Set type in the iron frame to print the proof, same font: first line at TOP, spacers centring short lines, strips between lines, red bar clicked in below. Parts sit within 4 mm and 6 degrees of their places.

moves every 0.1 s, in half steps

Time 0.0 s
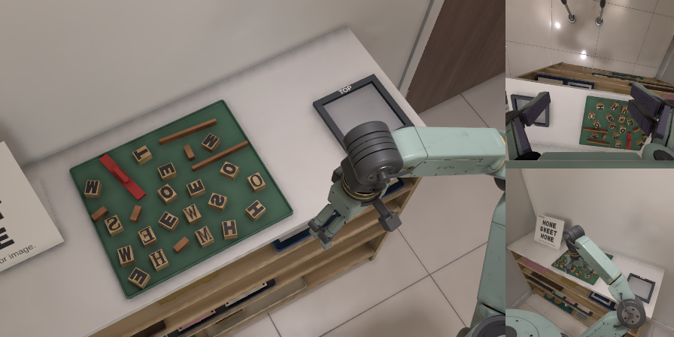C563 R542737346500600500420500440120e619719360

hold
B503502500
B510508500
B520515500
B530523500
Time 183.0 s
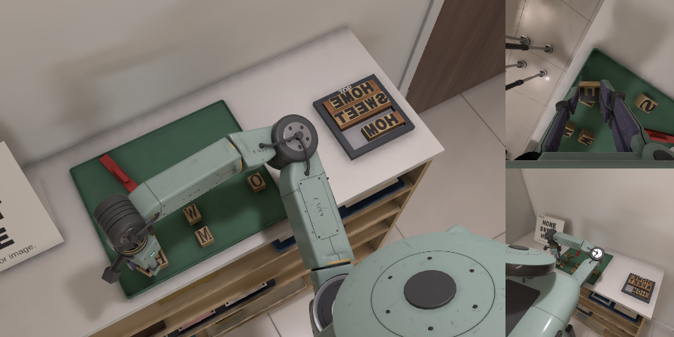C563 R444788344500600500414500552035e520744390

R602490572498514500500
R609490577500514498500e634508514
R611492576502514498500e644488495
R609494577500514498500e642496486
R606496575500514498500e636500475
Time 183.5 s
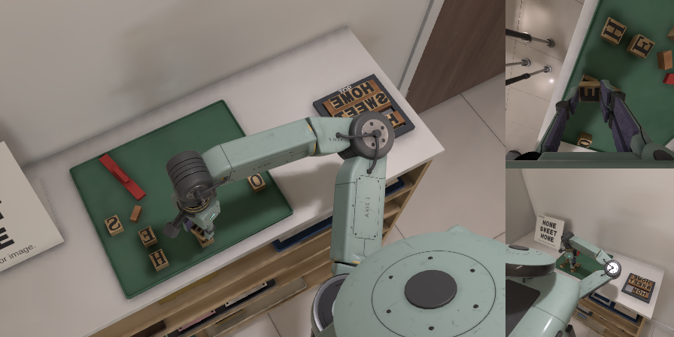C563 R473785364499600500422499562035e558745391

R609498577500514498500e632494459
R611500578502514498500e627502452
R607500577502514498500e616496442
R607502577500514498500e605502438
R611504578500514498500e597496430
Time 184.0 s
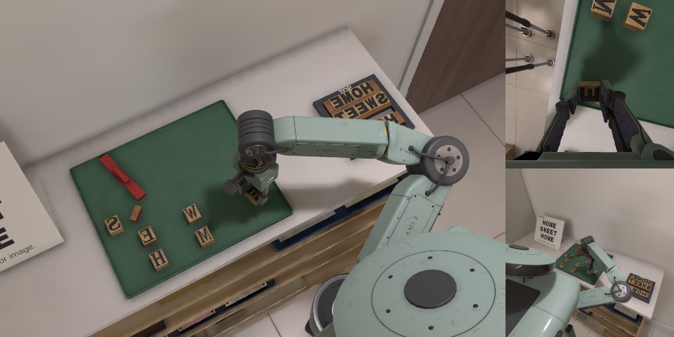C563 R503785384499600499431500572035e591746377

R609504577502514498500e583494431
R609504579502514498500e570504438
R606506575500514500500e556492437
R609506579500516500500e548492440
R609504577502514500500e536506457
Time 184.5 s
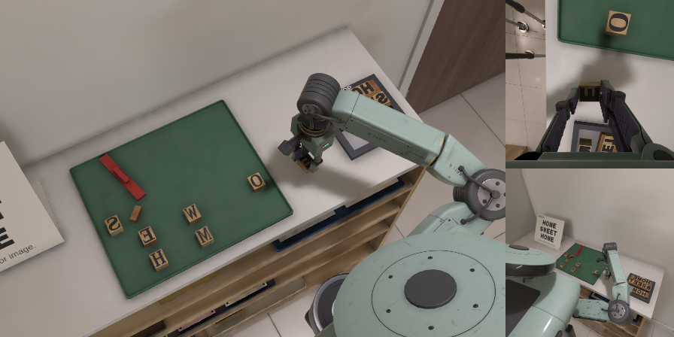C563 R530787403499600499440500580035e609745360

R607506577502514498500
R606506575502514498500
R592506566502512498500e513502483
R575506555502510500500e504480483
R549504538502506500500e500480490
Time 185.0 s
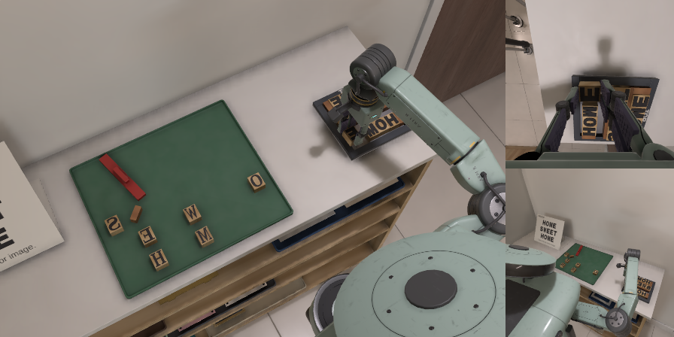C563 R560788423499600499451500587035e614746353

R527502521
R510502510502502498500
hold
hold
hold
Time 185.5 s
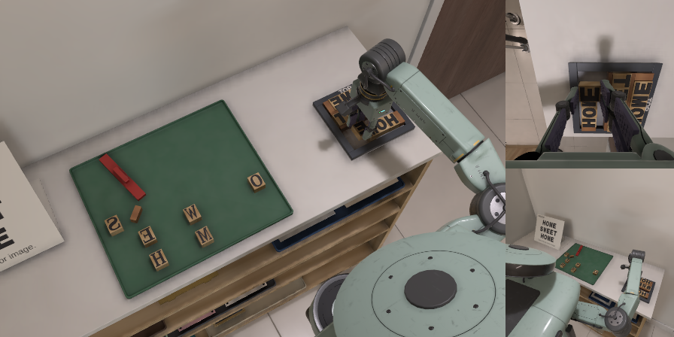C563 R564789426500600500453500588035e614745353

hold
R498514500
R498528500500500502500
R500532500
R502528500
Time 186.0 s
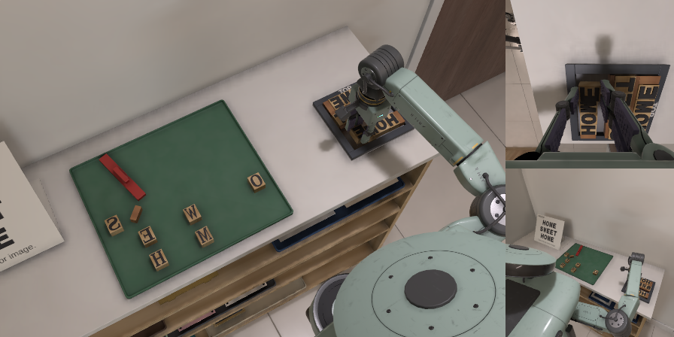C563 R564794426500600500453500588035e615747353

R502520500
R504514501
R506508501
R504504499
R502502500
hold
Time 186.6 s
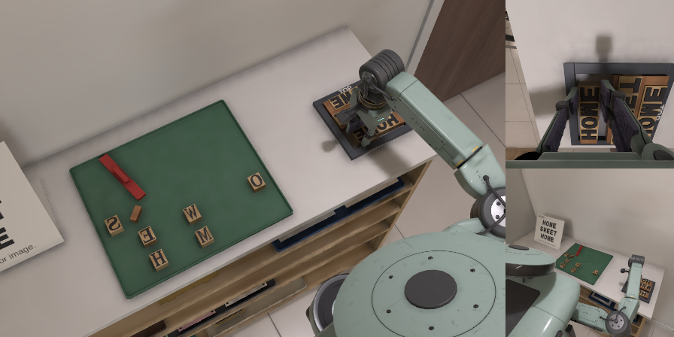C563 R565797426500600500453500588035e616749352

hold
R500500500500500500510
R500500500500500500506
hold
hold
R500492500
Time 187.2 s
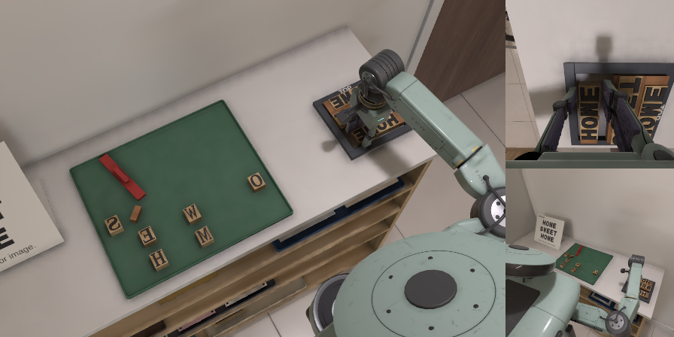C563 R565797426500600500453500588041e616749352

R500478500
R495470497
R485476495500502500500
R460484486500506500500
R424486471500512500500
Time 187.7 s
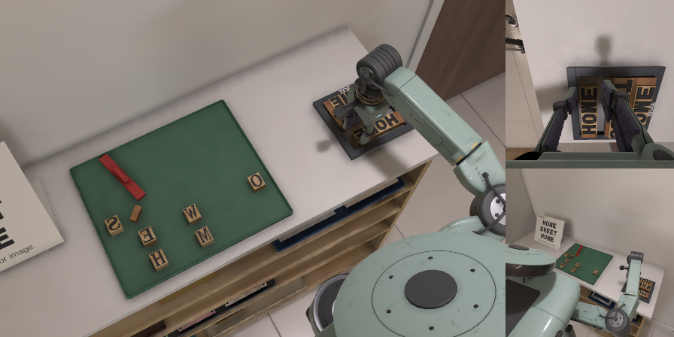C563 R561791424499600500455500589041e614746353

R395486461500518500500
R384488456500520500500
R377490453500520500500
R375492451498520500500
R372494450498520500500e440488556
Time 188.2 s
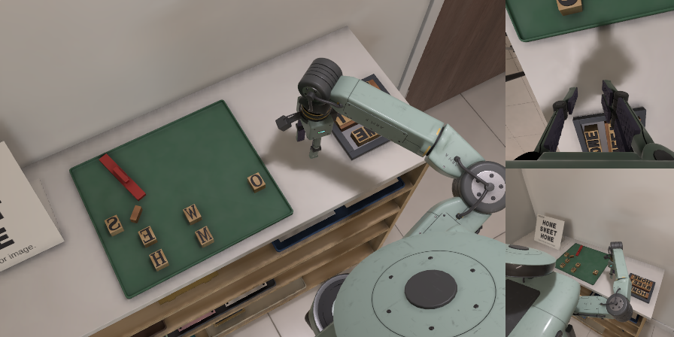C563 R529788413500600500472500596041e603737363

R375496451500520500500e435494559
R375500453500520502500e428504563
R373500452498522502500e416504563
R373502452498522502500e406502559
R373502452500520502500e398508557
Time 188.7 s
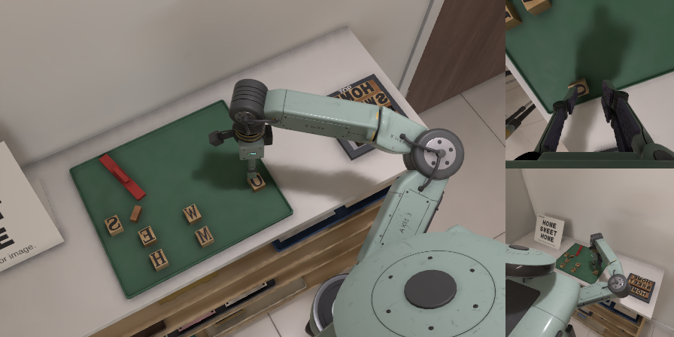C563 R494788400500600500491500600041e581737380

R375504451500520502500e392504548
R375506451500522502500e386502539
R375506453500522502500e381512534
R373506452500520502500e374508523
R373506454500520500500
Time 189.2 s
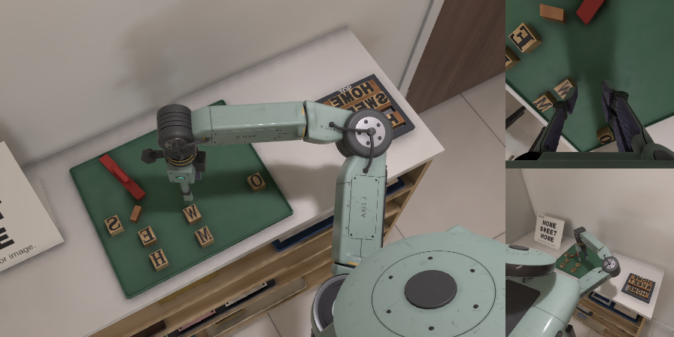C563 R460789387500600500511500599041e549738390

R377504453500520502500
R391504458500518502500
R411504468500516502500
R438504477500510502500
R467504489500506502500
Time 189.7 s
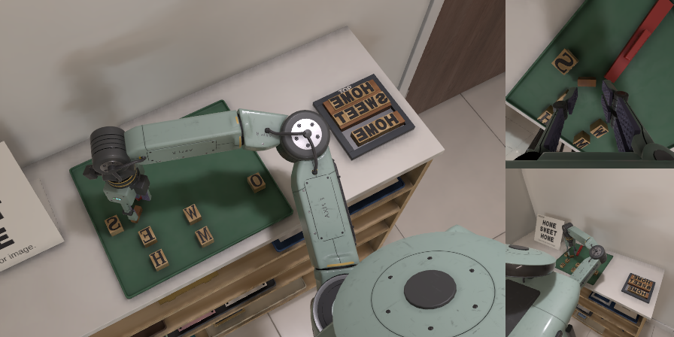C563 R433790376501600500526500597041e522737388

R487502499
R496500501
hold
hold
R500512502500500500505
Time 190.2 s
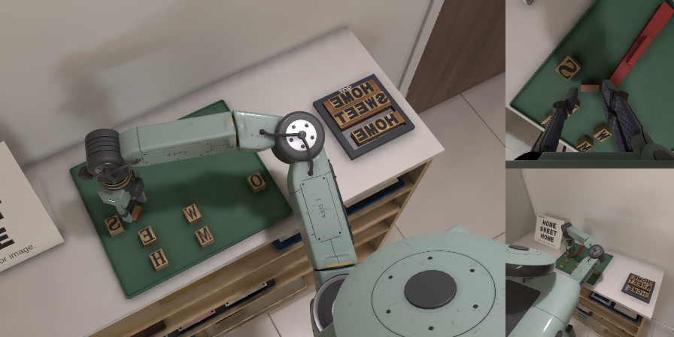C563 R431791376500600500527500596041e520737387

R498522500500498500500
R498526500
R500524500
R502518502
R500512500
